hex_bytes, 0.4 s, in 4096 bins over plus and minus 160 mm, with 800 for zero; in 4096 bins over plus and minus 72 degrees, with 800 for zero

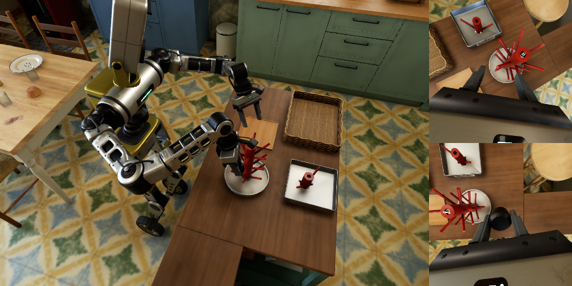R 69 777 506, 30 95 -10, -15 -5 -99, 40. L 143 811 756, 28 85 -44, -84 0 -54, 64. Base. Camera 1119, -1 78 62, 100 2 0

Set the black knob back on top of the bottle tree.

8F83B88758557046FDB575FF4CC64A85288D7906A6800800800
